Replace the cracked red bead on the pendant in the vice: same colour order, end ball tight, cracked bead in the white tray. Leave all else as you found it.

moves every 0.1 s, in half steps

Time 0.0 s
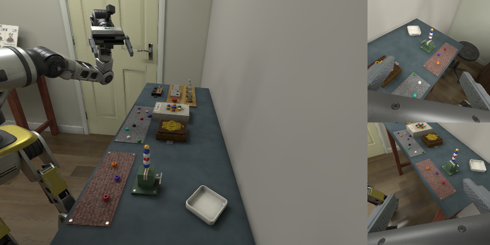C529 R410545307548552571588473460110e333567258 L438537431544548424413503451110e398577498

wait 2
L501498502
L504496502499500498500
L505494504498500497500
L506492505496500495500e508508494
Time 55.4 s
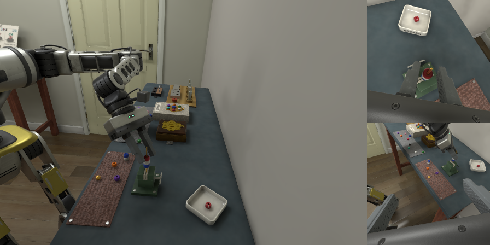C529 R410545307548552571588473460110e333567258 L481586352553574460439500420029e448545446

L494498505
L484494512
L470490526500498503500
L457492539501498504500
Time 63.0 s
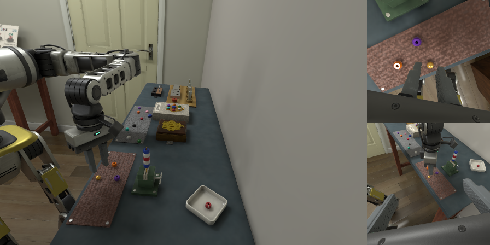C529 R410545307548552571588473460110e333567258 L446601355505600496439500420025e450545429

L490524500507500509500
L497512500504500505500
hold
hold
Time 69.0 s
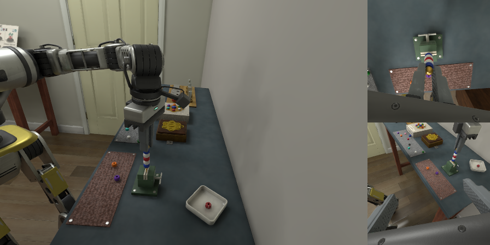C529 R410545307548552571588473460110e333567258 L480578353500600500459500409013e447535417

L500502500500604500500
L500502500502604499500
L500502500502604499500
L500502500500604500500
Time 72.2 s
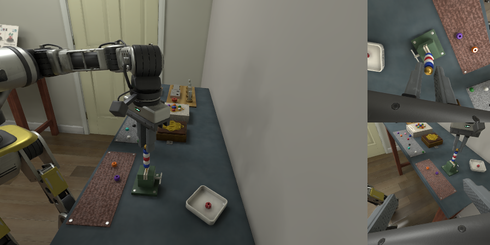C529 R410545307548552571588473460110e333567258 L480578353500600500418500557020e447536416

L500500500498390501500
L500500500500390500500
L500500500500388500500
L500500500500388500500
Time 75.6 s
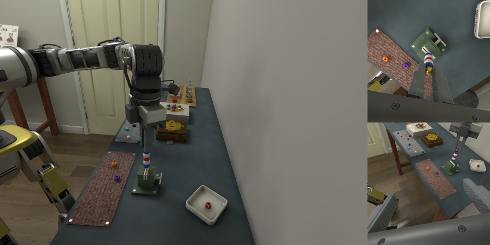C529 R410545307548552571588473460110e333567258 L480578353500600500546500411013e447534417

L500500500500612500500
L500500500502612499500
L500500500502612499500
L500500500500612500500
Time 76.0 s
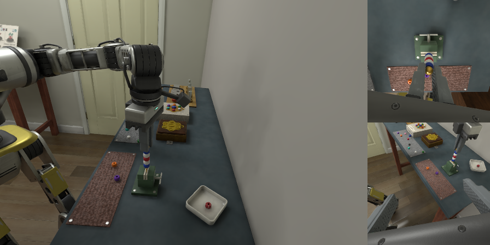C529 R410545307548552571588473460110e333567258 L480578353500600500465500406013e447535416

L500500500500612500500
L500500500500610500500
L500500500500610500500
L500500500500612500500
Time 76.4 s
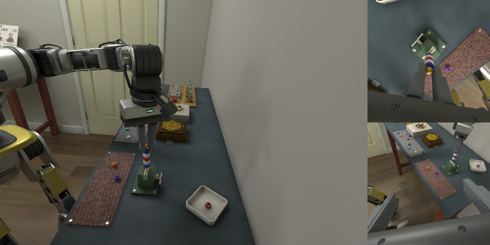C529 R410545307548552571588473460110e333567258 L480578353500600500408500461013e447536417

L500500500500612500500
L500500500500612500500
L500500500500612500500
L500500500500612500500
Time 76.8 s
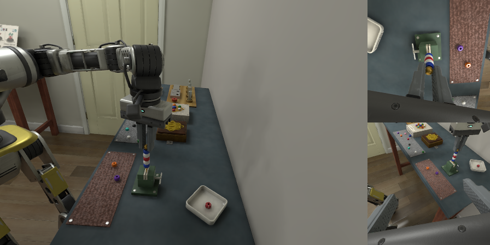C529 R410545307548552571588473460110e333567258 L480578353500600500409500542013e447537417

L500500500500612500500
L500500500500612500500
L500500500500612500500
L500500500500612500500
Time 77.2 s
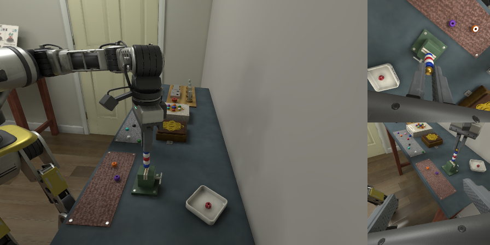C529 R410545307548552571588473460110e333567258 L480578353500600500469500595013e447537416

L500500500500612500500
L500500500500612500500
L500500500500608500500
L500500500500596500500
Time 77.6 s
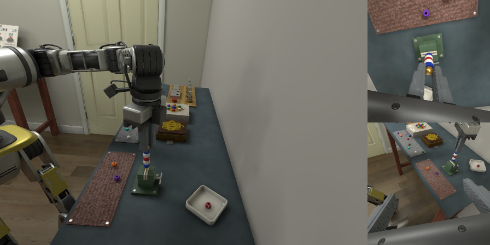C529 R410545307548552571588473460110e333567258 L480578353500600500539500592013e447538416

L500500500500576500510
L500500500500544500507
L500500500500512500500
L500500500500472500500
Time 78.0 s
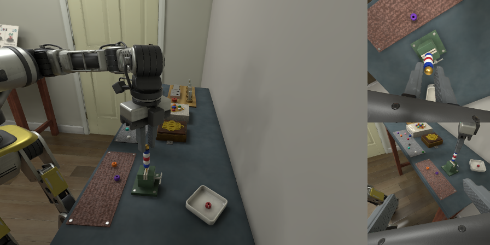C529 R410545307548552571588473460110e333567258 L480578353500600500567500574020e447538416

L500500500500440500500
L500500500500414500500
L500500500500396500500
L500500500500390500500
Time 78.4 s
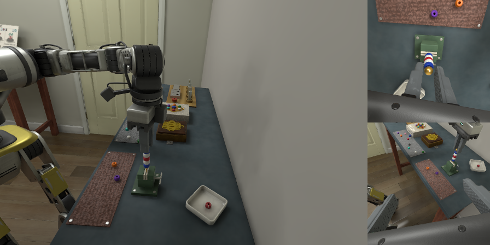C529 R410545307548552571588473460110e333567258 L480578353500600500507500600020e447538416

L500500500500388500500
L500500500500388500500
L500500500500388500500
L500500500500388500500
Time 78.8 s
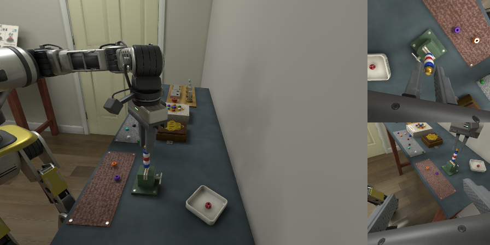C529 R410545307548552571588473460110e333567258 L480578353500600500439500579020e447537416

L500500500500388500500
L500500500500388500500
L500500500500390500500e498490501
L500500500500390500500
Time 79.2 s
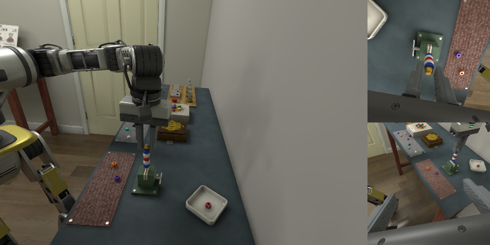C529 R410545307548552571588473460110e333567258 L480578353500600500400500499020e447536416

L500500500500388500500
L500500500500388500500
L500500500499388498500
L500500500499388498500
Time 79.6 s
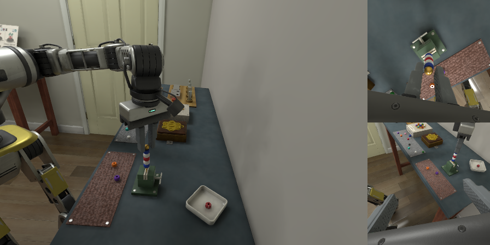C529 R410545307548552571588473460110e333567258 L480578353500600500426500433020e447535417

L500500500500388500500
L500500500500388500500
L500500500500388500500
L500500500498388501500
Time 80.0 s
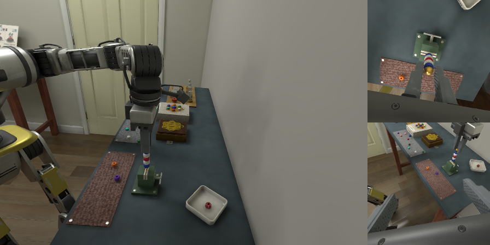C529 R410545307548552571588473460110e333567258 L480578353500600500510500400020e447535417

L500500500498388501500
L500500500500388500500
L500500500500388500500
L500500500500388500500
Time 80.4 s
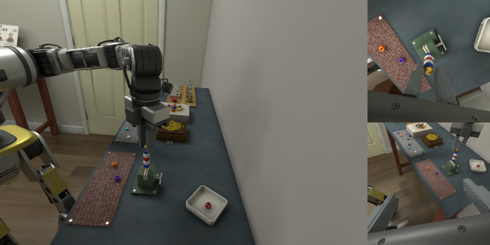C529 R410545307548552571588473460110e333567258 L480578353500600500580500440020e447534417

L501500502500392500500
L500498500500404500500
L500500500500424500500
L500500500500456500500
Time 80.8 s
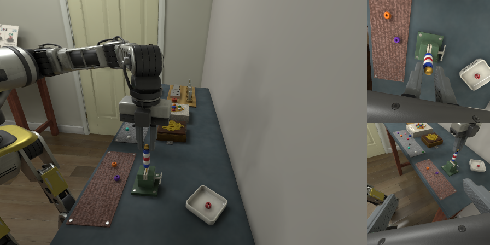C529 R410545307548552571588473460110e333567258 L480578353500600500600500499020e447534417

hold
hold
L500500500498500501490
hold
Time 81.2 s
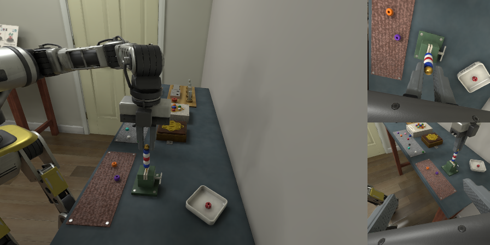C529 R410545307548552571588473460110e333567258 L480578353500600500600500502013e447534417

L500502500500500500500
hold
hold
L500502500500500500497
L500502500500500500497
L500502500500500500506
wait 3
L500502500500530500500
L500502500500564500500
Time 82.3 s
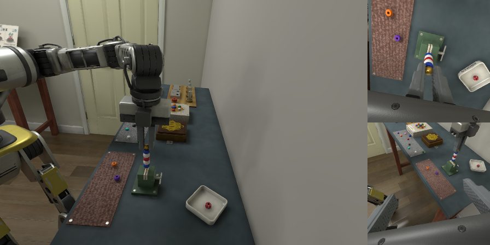C529 R410545307548552571588473460110e333567258 L480578353500600500600500494013e447534417

L500502500500588500500
L500502500500604500500
L500502500502610499500
L500502500502612499500
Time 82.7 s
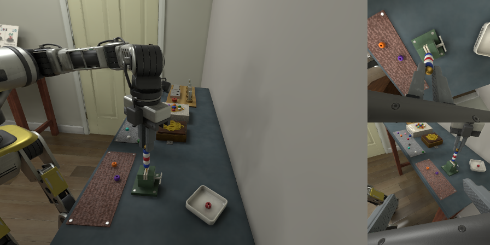C529 R410545307548552571588473460110e333567258 L480578353500600500578500437013e447535417

L500502500500614500500
L500502500500612500500
L500502500500612500500
L500502500500612500500
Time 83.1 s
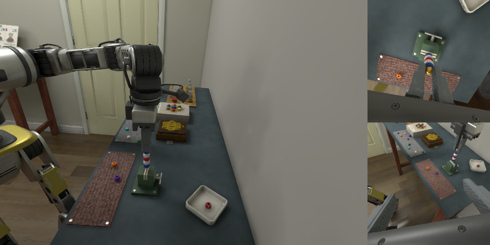C529 R410545307548552571588473460110e333567258 L480578353500600500496500400013e447535417

L500502500500612500500
L500502500500612500500
L500502500500612500500
L500502500500612500500
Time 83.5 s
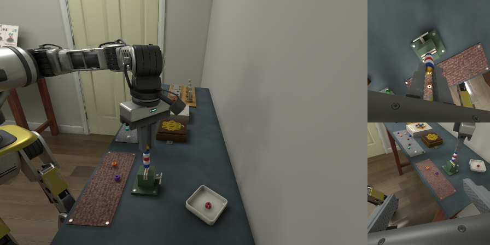C529 R410545307548552571588473460110e333567258 L480578353500600500431500428013e447536417

L500502500500612500500
L500502500502612499500
L500502500502612499500
L500502500500612500500
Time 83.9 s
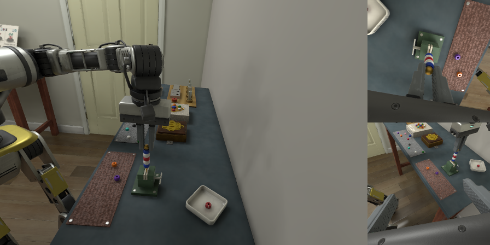C529 R410545307548552571588473460110e333567258 L480578353500600500401500512013e447537416

L500502500500612500500
L500502500500612500500
L500502500500612500500
L500502500500612500500
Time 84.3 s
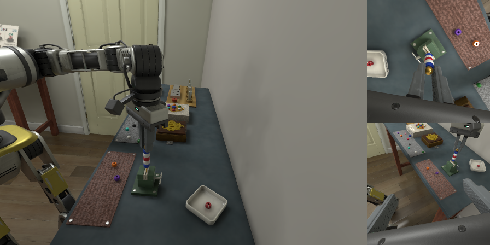C529 R409545307548552571588473460110e333567258 L480578353500600500442500581013e447537416

L500502500500612500500
L500502500500612500500
L500502500500612500500
L500502500500608500500
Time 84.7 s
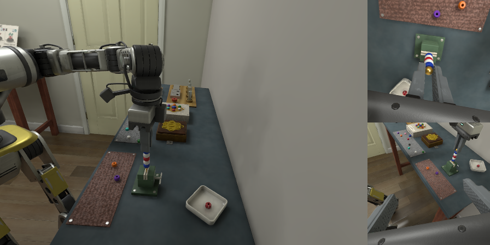C529 R410545307548552571588473460110e333567258 L480578353500600500521500598013e447538417

L500502500502596499500
L500502500502576499510
L500500500500544500507
L500500500500512500500
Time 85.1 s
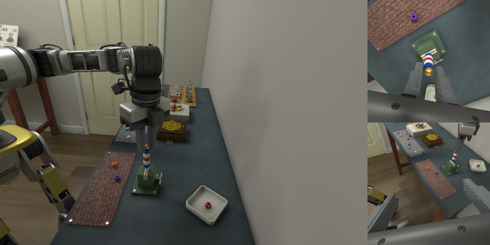C529 R410545307548552571588473460110e333567258 L479579353500600500569500573020e447538416

L500498500500472500500
L500498500500440500500
L502500499500414500500
L500500500500398500500
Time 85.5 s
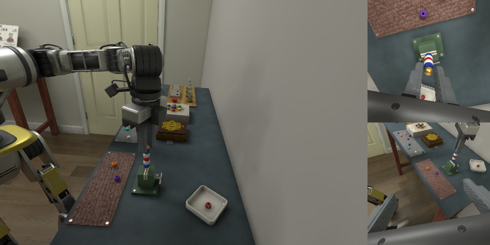C529 R410545307548552571588473460110e333567258 L480578353500600500537500593020e447538416

L500500500500392500500
L500500500500390500500
L500500500500388500500
L500500500500388500500
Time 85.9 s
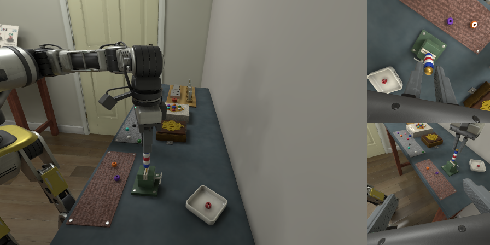C529 R410545307548552571588473460110e333567258 L480578353500600500458500591020e447538416

L500500500500390500500
L500500500500390500500e498492501
L500500500499390498500
L500500500499388498500
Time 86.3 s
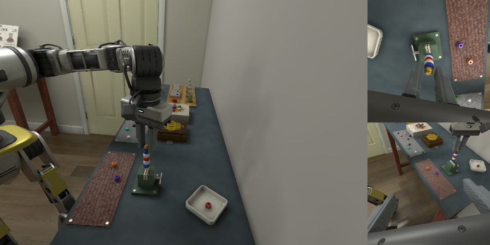C529 R410545307548552571588473460110e333567258 L480578353500600500405500531020e447536417

L500500500500388500500
L500500500498390501500
L500500500498390501500
L500500500500390500500
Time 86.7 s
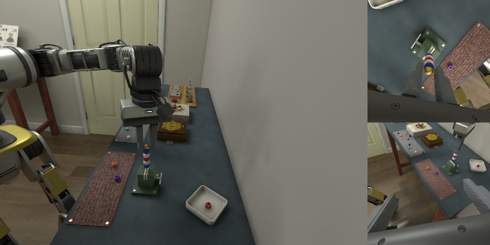C529 R410545307548552571588473460110e333567258 L480578353500600500408500461020e447536417

L500500500500388500500
L500500500500388500500
L500500500500390500500
L500500500500390500500
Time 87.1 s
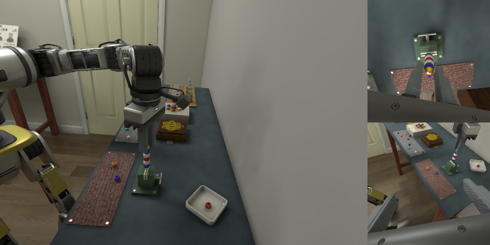C529 R410545307548552571588473460110e333567258 L480578353500600500466500406020e447536417

L500500500500390500500
L500500500500388500500
L500500500500388500500
L500500500500390500500
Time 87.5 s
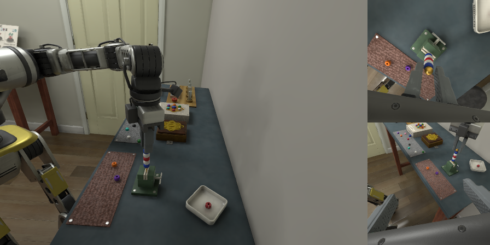C529 R410545307548552571588473460110e333567258 L480578353500600500554500416020e447535417

L500500500500390500500
L500500500498392501500
L500500500498406501500
L500500500500424500500e497488502
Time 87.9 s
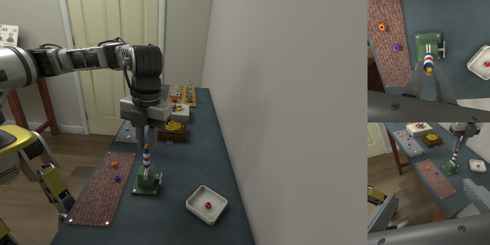C529 R410545307548552571588473460110e333567258 L480578353500600500597500477020e447535417

L500500500500456500500
L500498500500484500500
hold
L500500500500500500489
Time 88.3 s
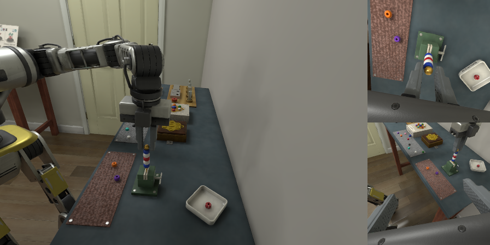C529 R410545307548552571588473460110e333567258 L480578353500600500600500497020e446533417

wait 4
L500500500500500500495
hold
hold
L500500500500530500500
